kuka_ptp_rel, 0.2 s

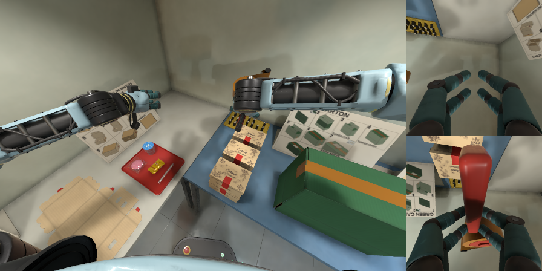R joints 118 28 -115 109 62 -76 13, 577 -113 339, 71 -20 -68, 29 96 2, 16, tips 19 -18 129, 19 14 128, -19 14 128, -19 -18 129. L joints 76 78 -74 130 37 -50 -29, 566 245 370, 89 -16 -42, 17 98 0, 12, tips 19 14 131, 19 -14 131, -19 -14 131, -19 14 131. Torso joints 772. Base. Head 6 49. Camera 133 9 669, 65 6 -75, 10 -100 0

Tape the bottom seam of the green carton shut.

R: PTP_REL {A1 -5.88, A2 -6.81, A3 2.05, A4 -9.61, A5 5.92, A6 0.04, A7 -1.51}
R: GRIP(0.9)
L: PTP_REL {A1 -0.02, A2 -0.01, A3 -0.02, A4 -0.11, A5 0.03, A6 0.09, A7 -0.05}
L: GRIP(11.9)
